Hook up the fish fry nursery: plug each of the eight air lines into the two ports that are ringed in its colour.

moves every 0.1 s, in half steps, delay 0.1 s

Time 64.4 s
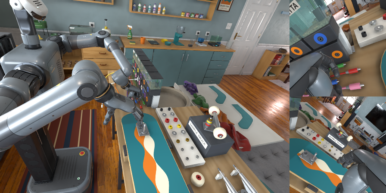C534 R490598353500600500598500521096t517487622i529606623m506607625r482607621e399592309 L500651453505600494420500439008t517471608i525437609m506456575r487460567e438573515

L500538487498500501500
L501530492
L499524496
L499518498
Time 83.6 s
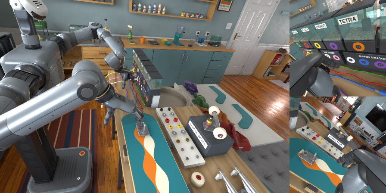C534 R490599353500600500598500521096t517487622i529606623m506607625r482607621e398592309 L485634483519597489454499411069t517513622i529399625m506456575r487460567e420566539

L535518434507548512500
L534520440504546512500
L532524444500546513500
L531526450498548514500
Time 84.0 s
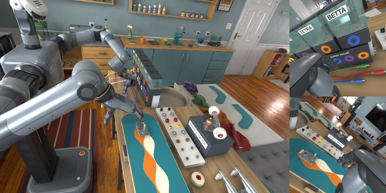C534 R490599353500600500598500521096t517487622i529606623m506607625r482607621e398592309 L492638468506599490426498433069t517513622i529399625m506456575r487460567e428569531

L529528456496546514500
L527526463494540512500
L522524470494536512500
L515518480496526508500
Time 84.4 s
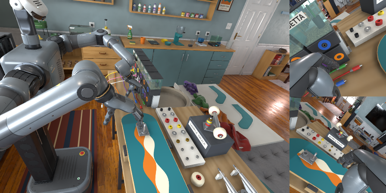C534 R490599353500600500598500521096t517487622i529606623m506607625r482607621e398592309 L499644457490599489407487465069t517513622i529399625m506456575r487460567e432574527

L508512488497514505500
L503506495497506502500
hold
hold
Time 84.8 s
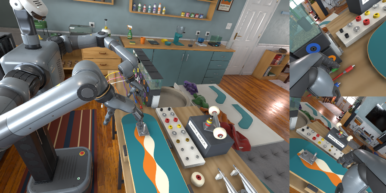C534 R490599353500600500598500521096t517487622i529606623m506607625r482607621e398592309 L500646454485598488405482475069t517513622i529399625m506456575r487460567e433577526

L500510487
L502516473500500503500
L502520473
L502522480500498503500
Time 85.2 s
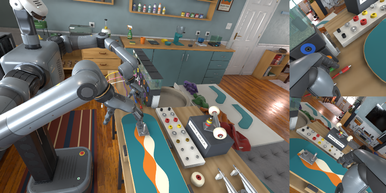C534 R490599353500600500598500521096t517487622i529606623m506607625r482607621e398592309 L500648451484598487405481475069t517513622i529399625m506456575r487460567e435578524

L500524487
L499522493
L500516497
L499514498i501495498
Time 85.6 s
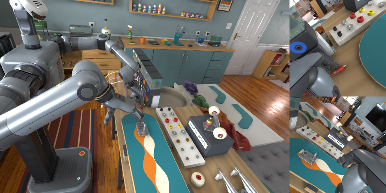C534 R490599353500600500598500521096t517487622i529606623m506607625r482607621e398592309 L501651448483598487405480474069t517513622i529399625m506456575r487460567e436580521

L489508496498500501500
L478502495i500496499
L475500494
L475500494501500502500
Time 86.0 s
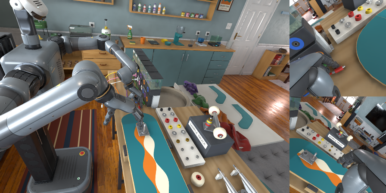C534 R490599353500600500598500521096t517487622i529606623m506607625r482607621e398592309 L498653447483598487406480474070t517513622i529397624m506456575r487460567e436580521

L477502493
L479502493
L482502496
L485502497
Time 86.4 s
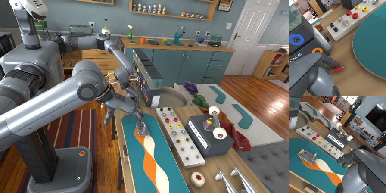C534 R490599353500600500598500521096t517487622i529606623m506607625r482607621e398592309 L493653446482598487406479474071t517513622i529395624m506456575r487460567e436579522

L490502497
L496500498
L500488500
L502476503
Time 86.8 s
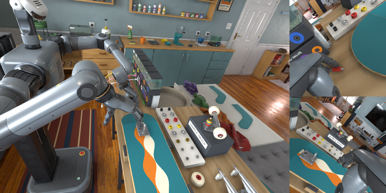C534 R490599353500600500598500521096t517487622i529606623m506607625r482607621e398592309 L491652446482598487406479474071t517513622i529395624m506456575r487460567e435579522

L499464518
L494460531
L493474523
hold
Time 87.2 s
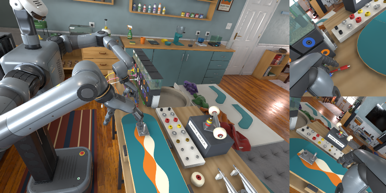C534 R490599353500600500598500521096t517487622i529606623m506607625r482607621e398592309 L491644450482598487406479474071t517513622i529395624m506456575r487460567e433575526

hold
hold
hold
L505504503500500497500t500497501i500502501
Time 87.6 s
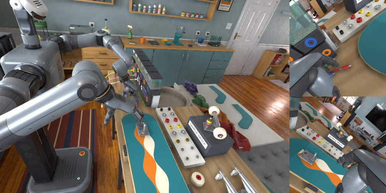C534 R490599353500600500598500521096t517487622i529606623m506607625r482607621e398592309 L491644450482598487406479474071t517513622i529395624m506456575r487460567e432575527

L512508506501498494500t500491502i499508501
L515510506501496494500t500488502i499511501
L517510505502498493500t500489501i499510500
L517510505502498493500t500490497i500507499
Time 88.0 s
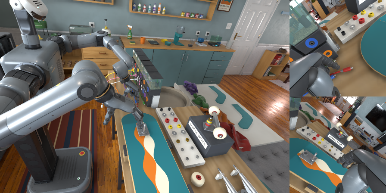C534 R490599353500600500598500521096t517487622i529606623m506607625r482607621e398592309 L493645451485598487405482473059t517505624i528403626m506456575r487460567e433575526

L514510504502496493500t500491492i500508493
L514510504502496493500t500489486i499510487
L515508506501498492500t500489486i499511485
L515510506501498492500t500489491i499510490
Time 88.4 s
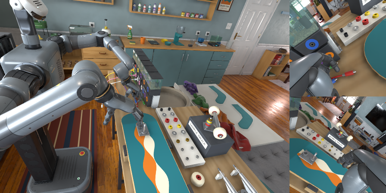C534 R490599353500600500598500521096t517487622i529606623m506607625r482607621e398592309 L497647452491599489405488470035t517489614i527419616m506456575r487460567e433576525

L515510506502496493500t500489496i499510495
L515510503501496494500t500490499i499510499
L515510503501498494500t500490500i499511500
L515510506502498493500t500501499i500501499r500500499
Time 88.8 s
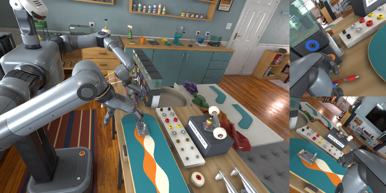C534 R490599353500600500598500521096t517487622i529606623m506607625r482607621e398592309 L500649453496599489405493468018t517477608i526430609m506456575r487460567e434576524

L515508506502496493500t500505500i500501500
L514508504502496493500t500502500i500502500
L511508504t500498500
L507506502500500497500t500496500i500503500
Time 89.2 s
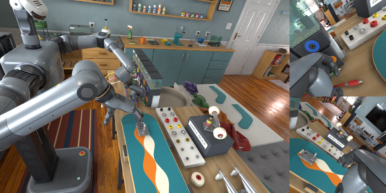C534 R490599353500600500598500521096t517487622i529606623m506607625r482607621e398592309 L503650454501600491406498466016t517478608i526434609m506456575r487460566e435577523

L504504502500500497500t500495500
hold
L500502500t500499499i500502499
Lt500496498i499506497m500500498r500500498
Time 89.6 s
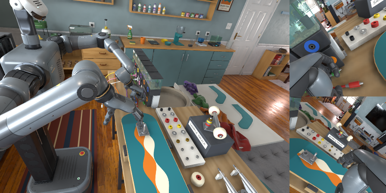C534 R490599353500600500598500521096t517487622i529606623m506607625r482607621e398592309 L505651454502600491406499466009t517472608i525437609m506456575r487460566e435577523

Lt500499500i500501500m500499500r500500501
L502504499t500497499i500502499m500500499r500500499
L502518493t500501501i500498502m500500501r500500501
L501534489t500501501i500497501
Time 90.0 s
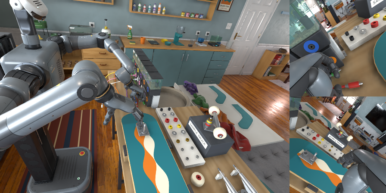C534 R490599353500600500598500521096t517487622i529606623m506607625r482607621e398592309 L505651454503600491406499466006t517470607i525440608m506456574r487460566e435577523

L501536489r500500501
L500530490502500499500
L499524496
L499518498
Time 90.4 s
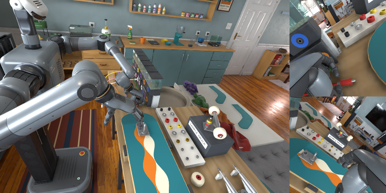C534 R490599353500600500598500521096t517487622i529606623m506607625r482607621e398592309 L505658452503600492406500466008t517471608i525437609m506456575r487460566e437581520

L501512502
L501508502
hold
L501508502
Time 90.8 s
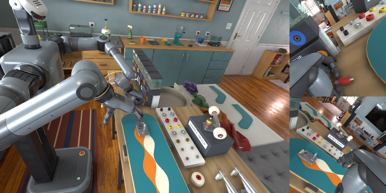C534 R490599353500600500598500521096t517487622i529606623m506607625r482607621e398592309 L505660452503600492406500466008t517470607i525437609m506456575r487460567e437582519

hold
Lt500500501
Lt500497500i500503500
Lt500495500i500505500
hold
Lt500497501i500505500
Li500505500
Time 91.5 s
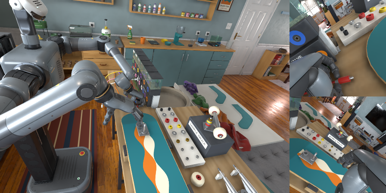C534 R490599353500600500598500521096t517487622i529606623m506607625r482607621e398592309 L505660452503600492406500466002t518467607i525441609m506456575r487460567e437582519

Lt500499501i500505500
Lt500501500i500499500
Lt500498499i500503498m500500499r500500499
Lt501494497i500506496m500500497r500500497
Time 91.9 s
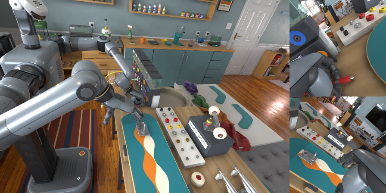C534 R490599353500600500598500521096t517487622i529606623m506607625r482607621e398592309 L505660452503600492406500466000t518466607i525445609m506456575r487460567e437582519

Lt501490496i499510494
L498504501t501490496i499510495m500500497r500500497
L498490501m500500497r500500497
L498474501m500500497r500500497
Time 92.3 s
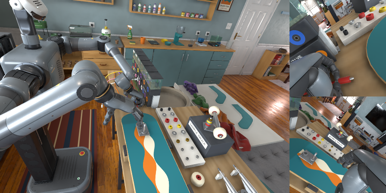C534 R490599353500600500598500521096t517487622i529606623m506607625r482607621e398592309 L505660452503600492406500466000t517464606i525447607m506456572r487460563e437582519

L493454498t502493498i500506497m500500497r500500497
L488444497t502496499i500504498m500500497r500500497
L488448497m500500497
L493460498m500500497r500499498
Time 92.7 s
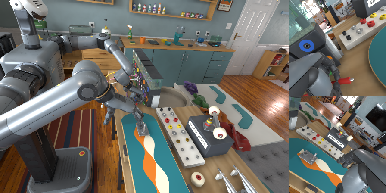C534 R490599353500600500598500521096t517487622i529606623m506607625r482607621e398592309 L504651452503600492406500466000t517464607i524447608m506456568r487460560e436577521

L497480500m500500497
hold
Lm500499498r500499499
hold
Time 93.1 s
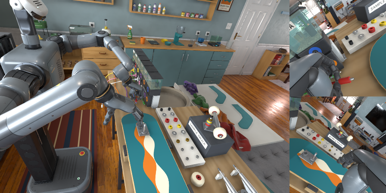C534 R490599353500600500598500521096t517487622i529606623m506607625r482607621e398592309 L503645451503600492406500466000t517465607i525447608m506456564r487459558e435574522

L497494500498498501500
L490452497486486501500
L482408496471472502500
L476388496467466503500t501494498i499505497r500499499e472456530
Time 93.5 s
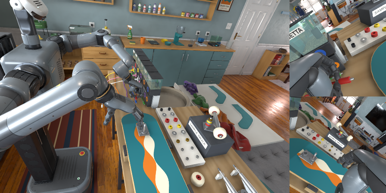C534 R490599353500600500598500521096t517487622i529606623m506607625r482607621e398592309 L502641451503599488408498462000t517465607i525447608m506455563r487458557e434573523

L476384496467466503500t501493498i499506497e473456524
L476386496467468503500t502492497i500507496e475462520
L478388495467470503500t502491496i499509495
L479386493468472502500t502490495i499510494
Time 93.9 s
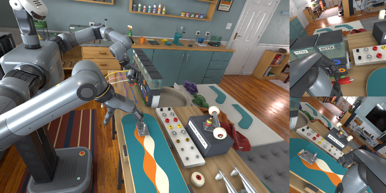C534 R490599353500600500598500521096t517487622i529606623m506607625r482607621e398592309 L497612449508592462422482440000t517464607i525447609m506455563r486457556e428565529

L478386495472474500500t502489495i499511494
L479386496476478499500
L481388495478482497500t503490496i499509495
L482386494478484497500t503491496i499508495
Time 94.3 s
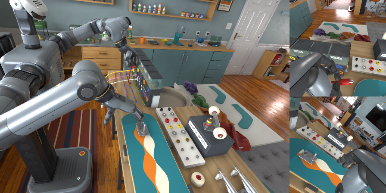C534 R490599353500600500598500521096t517487622i529606623m506607625r482607621e398592309 L492586447517582446434469432000t515464607i524448609m506455563r486457556e424558531

L483386495479484496500t503495498i500505497
L482388496479484496500
L479388496480484498500
L476392499480484498500t502493497i499507496
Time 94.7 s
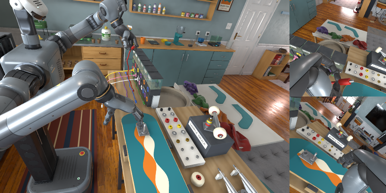C534 R490599353500600500598500521096t517487622i529606623m506607625r482607621e398592309 L489561446526572436442459430000t516464607i524447609m506455563r486457556e421551530

L471402502482484496500t502492497i499508496
L460420514485480497500t503491496i499509495
L446436525487476500500t503490495i499510494e462466507
L427458540490472503500t503488495i499511493
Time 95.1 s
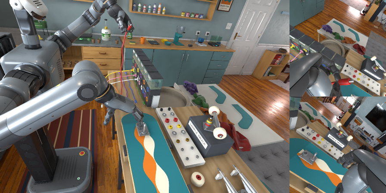C534 R490599353500600500598500521096t517487622i529606623m506607625r482607621e398592309 L482540448537563432451451428000t515464607i524448609m506455563r486457556e417544529

L413478551494470505500t503488494
L406494559497470505500t503489495i499510493
L407504566498468507500t504488495i499511493e434488539
L413514571499468508500e424490540
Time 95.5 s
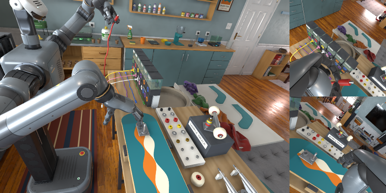C534 R490599353500600500598500521096t517487622i529606623m506607625r482607621e398592309 L466535458548561438467446422000t515463607i524448609m506455563r486457556e406540535

L422522575500470510500e436506538
L437534581503474510500
L454546587504476512500t503493497i499508495m500500501r500500501
L466556593507478512500t503496498i500505497m500501502r500501502
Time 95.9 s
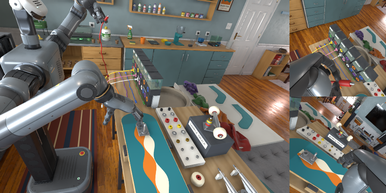C534 R490599353500600500598500521096t517487622i529606623m506607625r482607621e398592309 L448540477558565451491445417000t515462607i524448609m506455563r486457556e391542545

L472562596507478512500m500501504r500501504
L472562596507478512500
L472562596507480512500m500500504r500501503
L475562597507480512500
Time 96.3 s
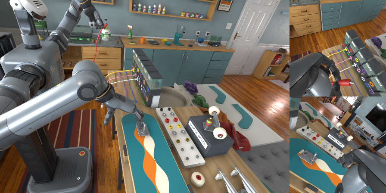C534 R490599353500600500598500521096t517487622i529606623m506607625r482607621e398592309 L442553498560572464509449414000t515463608i524448610m506456567r487458560e375551554

L475562597507478512500
L476562595507478512500
L476562595507480512500t503494497i500506496
L475562597508480514500
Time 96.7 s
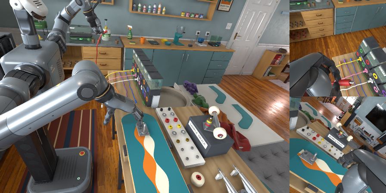C534 R490599353500600500598500521096t517487622i529606623m506607625r482607621e398592309 L437567520558578477527455415000t515463608i524448610m506456569r487459561e356559556

L475562597509478511500t503493497i499507496m500500499r500500499e440522486
L476564595509478511500t503492497i499508495
L476562595507480512500
L478564594507480512500t503491496i499509494m500500498r500499499
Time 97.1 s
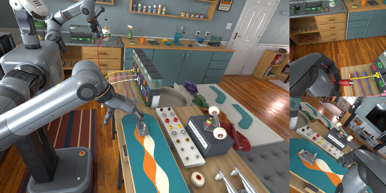C534 R490599353500600500598500521096t517487622i529606623m506607625r482607621e398592309 L431580542554584490543462418000t515463607i524448610m506456568r487459560e341564553

L481564592507480509500t503494498i499507496
L491568581508482507500t503496498i500505497m500501500
L502570567508486504500m500500502r500501501e499502498
L519578549508490501500
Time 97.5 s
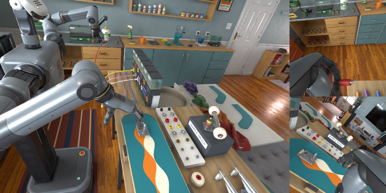C534 R490599353500600500598500521096t517487622i529606623m506607625r482607621e398592309 L428595561549587501556469423000t515463608i524448610m506456567r487458560e334565549

L533584535507492499500t503494497i500507496
L543588522508496497500t503493497
L551590513509498495500i499508495m500500499
L555590508508500494500t503492497
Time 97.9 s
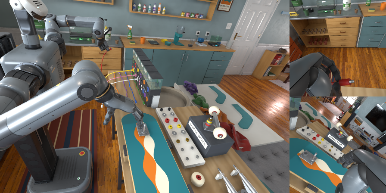C534 R490599353500600500598500521096t517487622i529606623m506607625r482607621e398592309 L434610568549587507560473425000t515463608i524448610m506456569r487459561e338564551

L556590506508500494500t503491496i499509494r500499499
L558588505505500493500
L559584507505500493500t503490495i499510493m500500498r500499498
R500502500 L559576507
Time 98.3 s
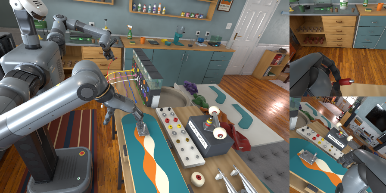C534 R490599353500600500598500521096t517487622i529606623m506607625r482607621e398592309 L446630570552585512559475423000t515463608i524448610m506456568r487458560e352564557

L561570506502500496500
L562564504t504489494i499511492m500500498r500500499
L561556506502498499500t504490495i499510493e575516507
L555548505t503493497i499507495
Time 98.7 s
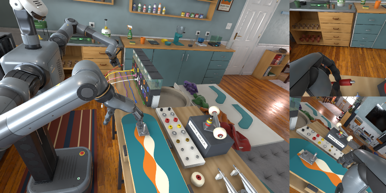C534 R490599353500600500598500521096t517487622i529606623m506607625r482607621e398592309 L460647572554583514559475423000t515462607i524448610m506456565r487458558e368568561

L547538504t503496498i500505497m500500502r500500501
L531530504499500498500m500500503r500501503
L518518504m500500504
L506508501r500501503
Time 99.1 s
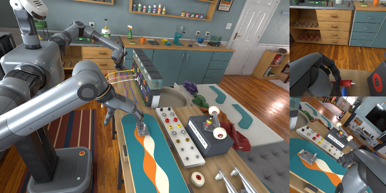C534 R490599353500600500598500521096t517487622i529606623m506607625r482607621e398592309 L468654573554583514559475424000t515463608i524448610m506456566r487458559e380572561

L502504499r500500501
hold
Lm500500499r500499499
hold
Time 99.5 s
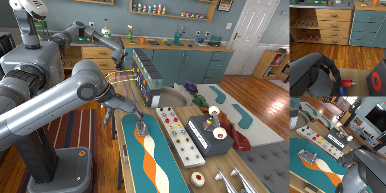C534 R490599353500600500598500521096t517487622i529606623m506607625r482607621e398592309 L469654573554583514559474424000t515463608i524448610m506456569r487459561e381572561

Lr500500499
hold
hold
hold
